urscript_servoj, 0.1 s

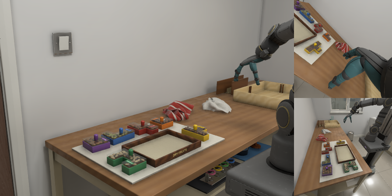R joints 32 -16 -13 118 28 53 -58, 349 -194 252, 0 0 -100, 100 0 0, 81, tips 13 -10 103, 18 89 104, 3 90 105. Torso joints 493. Base. Camera -294 916 498, 72 -64 -25, -66 -75 1
servoj([0.5531, -0.2720, -0.2355, 2.0570, 0.4836, 0.9288, -1.0041])
rq_move(0)
set_thumb([0.013, -0.010, 0.103])
set_index([0.018, 0.089, 0.104])
set_middle([0.003, 0.090, 0.105])
set_torso([0.493])
set_base([0.000, 0.000, 0.0000])

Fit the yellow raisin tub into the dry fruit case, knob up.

servoj([0.5532, -0.2706, -0.2357, 2.0560, 0.4835, 0.9288, -1.0048])
set_base([0.016, 0.028, 0.0257])
